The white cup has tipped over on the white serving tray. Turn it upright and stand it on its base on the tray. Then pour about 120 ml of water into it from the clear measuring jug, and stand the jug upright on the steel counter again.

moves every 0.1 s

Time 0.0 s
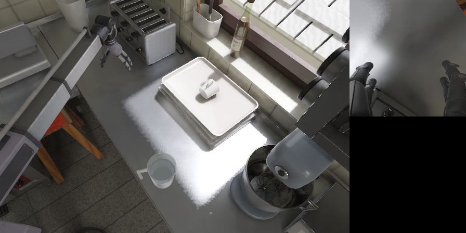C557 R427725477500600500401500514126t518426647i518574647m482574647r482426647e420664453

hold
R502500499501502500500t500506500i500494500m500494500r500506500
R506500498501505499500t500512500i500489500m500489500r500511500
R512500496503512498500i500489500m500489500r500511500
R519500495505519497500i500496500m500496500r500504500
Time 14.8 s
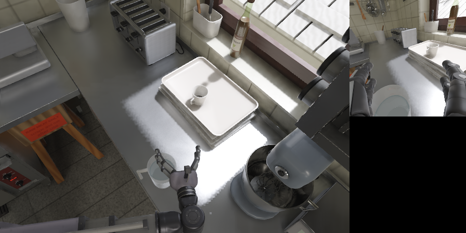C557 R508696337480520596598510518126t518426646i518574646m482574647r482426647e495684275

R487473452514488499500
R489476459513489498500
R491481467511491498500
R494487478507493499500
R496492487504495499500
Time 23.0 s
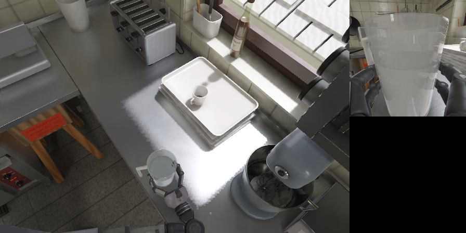C557 R494730334451499587587500549096t518444647i518556647m482553647r482447647e499731277

R499472500e500477500
R500473500e500477500
R500473499e501477500
R499475499e500478500
R499474500e500477500
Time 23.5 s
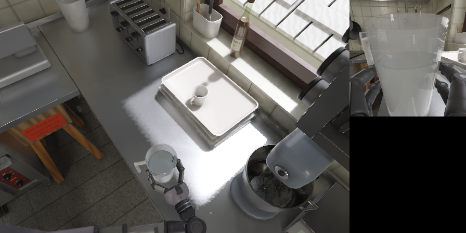C557 R494717334451498587587500549096t518444647i518556647m482553647r482447647e499718277

R500473500e501477501
R500477500e501477500
R500483500e501480500
R499491500
hold
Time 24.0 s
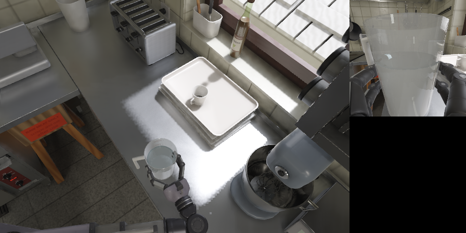C557 R494708334451500587587500549096t518444647i518556647m482553647r482447647e499708277

hold
hold
hold
R501499503
R501499508
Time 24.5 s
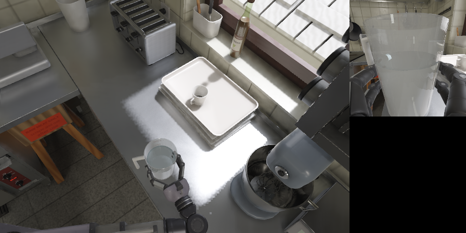C557 R494708334451500587587500549096t518444647i518556647m482553647r482447647e499708277

R502499516500502500500
R503499524500503500500
R504499533500504500500
R505499541500505500500
R506499547500506500500
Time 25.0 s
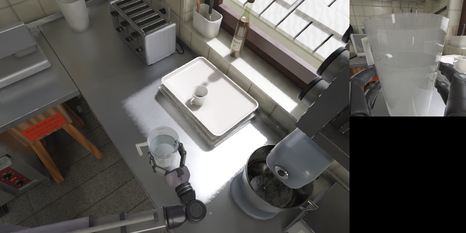C557 R496708349455500589589500545096t518444647i518556647m482553647r482447647e499708288

R507499550500506500500
R507499552500507500500
R507499553500507500500
R507499553500507500500
R508499553500507501500
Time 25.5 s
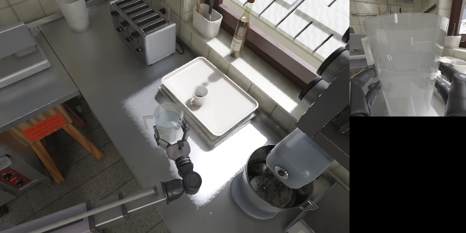C557 R500708376466500594594500534096t518444647i518556647m482553647r482447647e497708309

R508499553499507503500
R507499552499507504500
R507499552498507506500
R508498552498507509500
R508498549498507512500
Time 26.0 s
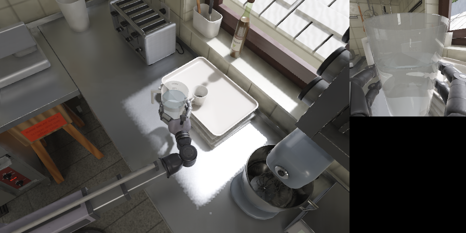C557 R504708405477500597597510523096t518444647i518556647m482553647r482447647e496708332

R507499542497507514500
R506499534497505516500
R505499527497504517500t500534497i500453493m500453491r500545492
R505498518498503515500
R502498512498502513500
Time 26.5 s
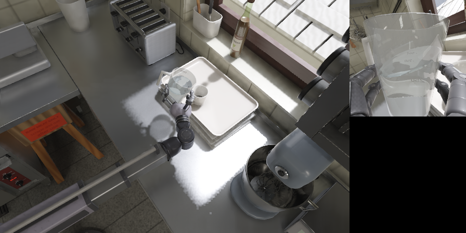C557 R508708422486500599592537513095t518445647i518556647m482553647r482448647e495708347

R502499507499502510500
R501499505499501508500
R501499503500501505500
R500499502500500503500
hold
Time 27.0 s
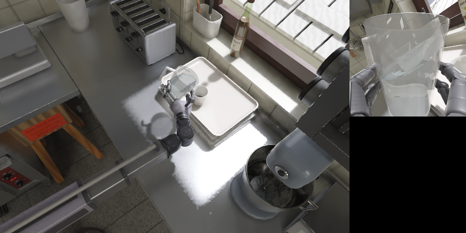C557 R508708425488499599587549511095t518445647i518556647m482554647r482448647e495708349

hold
R500499499500500500500
hold
hold
hold
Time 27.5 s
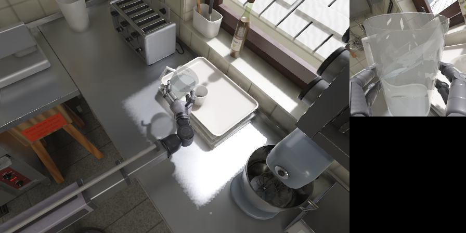C557 R508708425487500599586549511095t518445647i518556647m482554647r482448647e495708349

hold
hold
hold
hold
hold
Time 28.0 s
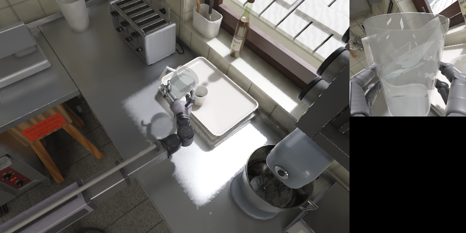C557 R508708425487500599586549511095t518445647i518556647m482554647r482448647e495708349

hold
hold
hold
hold
hold
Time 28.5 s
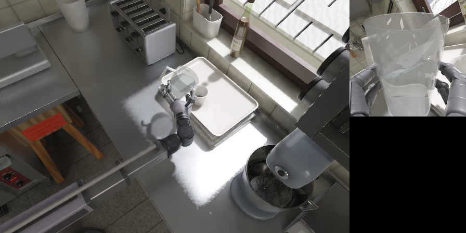C557 R508708425487500599586549511095t518445647i518556647m482554647r482448647e495708349

R499499500500500503500
R499499500499500506500
R500499500499500509500
R500499499499500511500
R500498499499500511500
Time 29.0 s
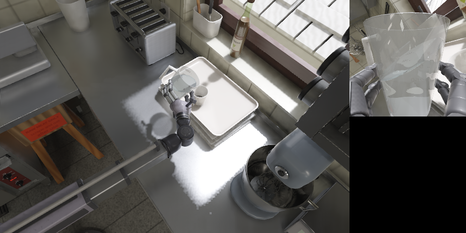C557 R508708425488500599580559510095t518445647i518556647m482554647r482448647e495708349

R499499499499500511500
R500499500498500512500
R500499500498500513500
R500499500499500511500
R499498499499500507500
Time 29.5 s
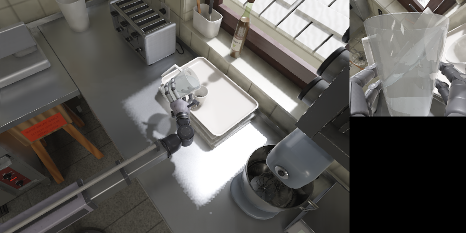C557 R508708425488500599565575509095t518445647i518557647m482554647r482448647e495708349

R499499499499500504500
R499499499500500502500
R500499500500500502500
R500499500
R500499500500500501500
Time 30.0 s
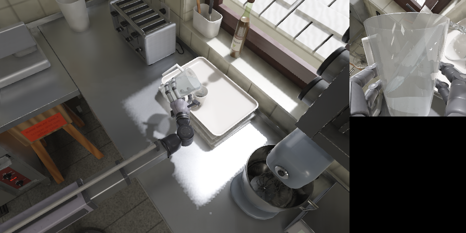C557 R508708425488500599561579508095t518445647i518557647m482554647r482448647e495708349

R499499499500500501500
hold
R500499500500500501500
R500499500500500502500
hold
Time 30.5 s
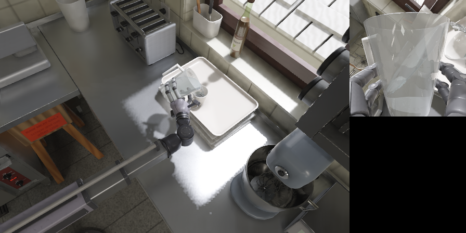C557 R508708425488500599559580507095t518445647i518557647m482554647r482448647e495708349

R499499499500500501500
R500499499500500501500
R500499500500500502500
hold
R499499500500500501500
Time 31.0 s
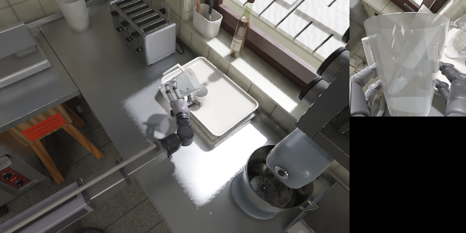C557 R508708425488500599557582507095t518445647i518557647m482554647r482448647e495708349

hold
R500499499501500497500
R500500499501500493500
R500500500502500489500
R499499500502500486500
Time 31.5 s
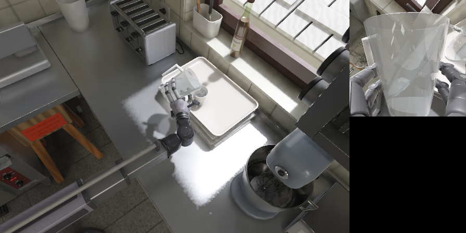C557 R508708425488500599564576508095t518445647i518557647m482554647r482448647e495708349

R500499500502500485500
R500499499501500486500
R500499499501500490500
R499499499501500493500
hold
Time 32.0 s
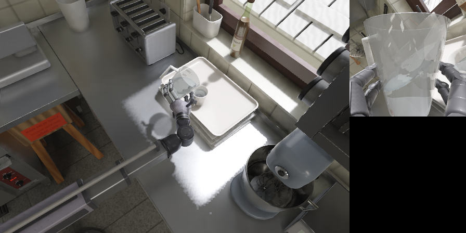C557 R508708425488499599579560510095t518445647i518557647m482554647r482448647e495708349

R500499500
hold
hold
hold
hold
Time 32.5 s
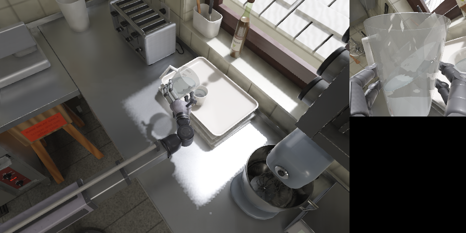C557 R508708425488499599579560510095t518445647i518557647m482554647r482448647e495708349

hold
hold
hold
hold
hold
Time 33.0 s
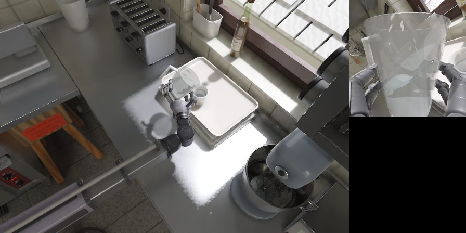C557 R508708425488499599579560510095t518445647i518557647m482554647r482448647e495708349

hold
hold
hold
hold
hold
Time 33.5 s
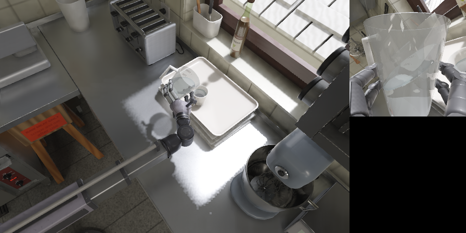C557 R508708425488499599579560510095t518445647i518557647m482554647r482448647e495708349

R499499498500500498500
R498499497500500496500
R496499494501499492500
R495499491501498488500
R494498487502497485500
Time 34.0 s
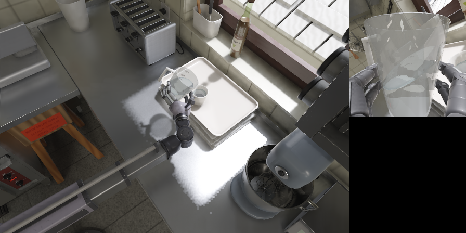C557 R507708423486500599585551512095t518445647i518557647m482554647r482448647e495708347

R494498483503497483500
R493499479503497483500
R493499475503496483500
R492499467503495483500
R492499459503494484500
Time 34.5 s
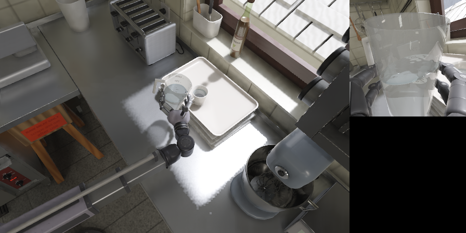C557 R504708411479499598596522520095t518445647i518557647m482554647r482448647e495708337

R491499453503494486500
R492499450503494488500
R493499447502493492500
R494499447501493495500
R494499448501493497500
